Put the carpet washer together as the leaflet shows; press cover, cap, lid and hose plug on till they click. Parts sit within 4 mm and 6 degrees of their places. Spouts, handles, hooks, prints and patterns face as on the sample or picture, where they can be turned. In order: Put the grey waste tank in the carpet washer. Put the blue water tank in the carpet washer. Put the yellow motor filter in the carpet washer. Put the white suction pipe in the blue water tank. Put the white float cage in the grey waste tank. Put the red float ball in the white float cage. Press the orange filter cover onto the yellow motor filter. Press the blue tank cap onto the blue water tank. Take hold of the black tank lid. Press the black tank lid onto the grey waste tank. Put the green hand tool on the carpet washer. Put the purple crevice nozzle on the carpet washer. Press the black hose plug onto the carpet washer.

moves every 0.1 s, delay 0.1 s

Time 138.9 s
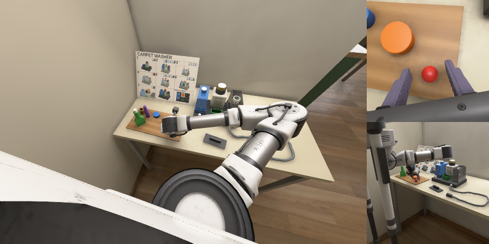C553 R488647347497587550600500506055e576572307

hold
R500500500500500500470
hold
hold
hold
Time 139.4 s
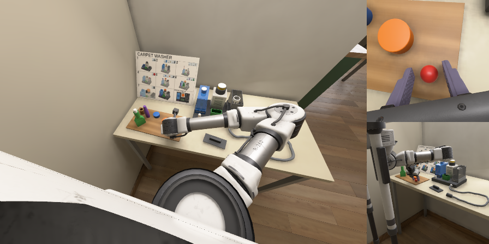C553 R488648347497587550600500506032e576572307

hold
hold
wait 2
R501488500500501500500
R503476501500503500500e502481497
R512464505500506500500
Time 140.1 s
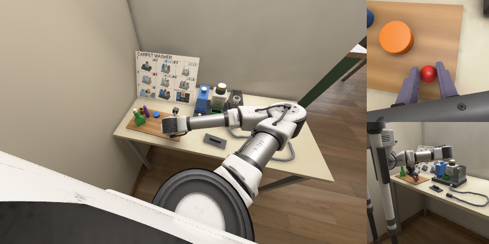C553 R488645347497587550600500505028e576571306

R523459509500510500500
R535460514500513500500
R543464517500515500500
R549471519500517500500
R551476520500518500500
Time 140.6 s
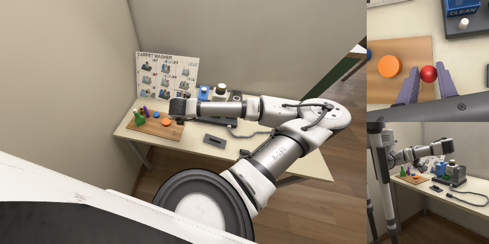C553 R504626354508587550599500484028e582559296

R551481520500519500500
R550483520500520500500
R549485519500521500500
R548486518500521500500
R548486518500521499500
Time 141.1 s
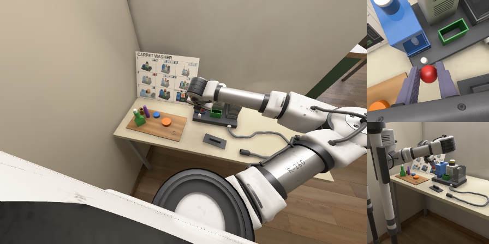C553 R530617364524587543587501451028e587554285

R548485518500520499500
R550484519500520500500
R552484520501519500500
R554484520500518500500
R553484520500517499500
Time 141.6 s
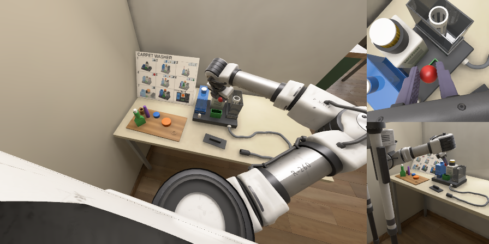C553 R555609373537587533565500424028e587551282

R552486520500514499500
R547491519501512499500
R535499514501509500500
R521506509500506500500
R511506504
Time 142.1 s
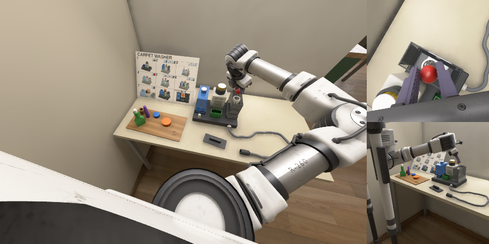C553 R578605382544587523547500412028e586551284

R504503502
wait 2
R500500500
hold
R500505500
R499514501
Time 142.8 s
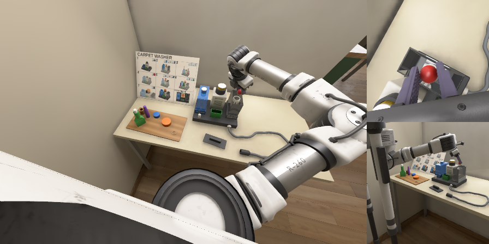C553 R580606383544587522546500411028e586552285

R499520502
R499518501
R499512500
R500507500
hold
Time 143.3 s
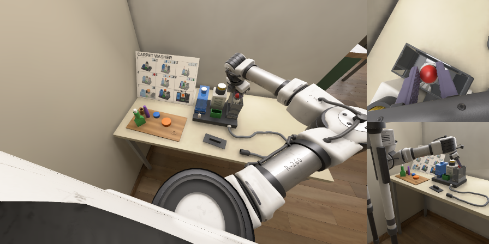C553 R580614383544587523546500411028e587555286

R500502500
hold
hold
hold
R500500500500500500510
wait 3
